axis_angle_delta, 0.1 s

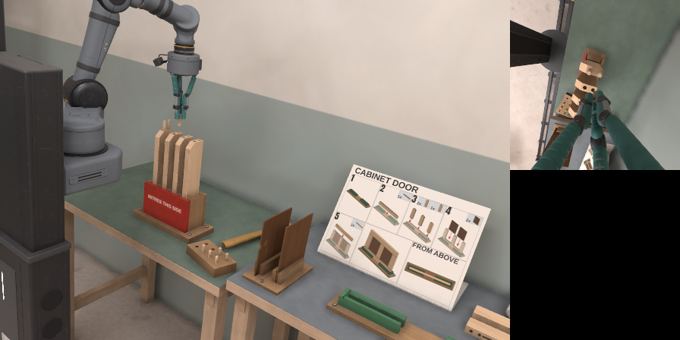R 449 21 1098, 1 0 -100, 49 87 0, 8. Base. Camera -655 -1073 1503, 77 54 -34, 60 -79 12

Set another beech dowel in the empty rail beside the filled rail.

position: -0.1 -0.1 -0.3; gripper: 0.0
base: 0.0 0.0 0.0
